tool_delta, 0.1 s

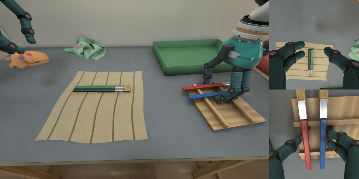R 243 235 241, 1 100 -4, 17 -4 -98, 53, tips 0 -35 145, 12 35 146, -12 34 146. L -277 110 274, 1 100 0, 0 0 100, 39, tips 0 29 145, 12 -27 146, -12 -27 146. Base. Head 0 45. Camera 265, 0 71 71, 100 0 0

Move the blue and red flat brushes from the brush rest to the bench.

R500500500500500500492t500505500i500495500m500495500 L500500500500500500501t500500500i500500500m500500500 B500500500 E499499
